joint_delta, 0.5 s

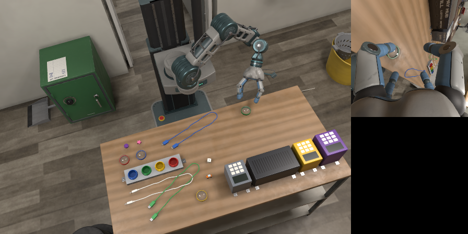R joints -6 -99 46 96 70 59 129, 355 298 883, 61 -43 -66, -2 -85 53, 98, tips 0 -58 158, 59 0 157, 0 59 157, -58 0 157. Torso joints 558. Base. Camera 1169 -155 2186, -53 4 -84, 26 96 -12

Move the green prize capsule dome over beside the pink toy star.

R586465560502409433575501t500500500i500500500m500500500r500500500 B500500500
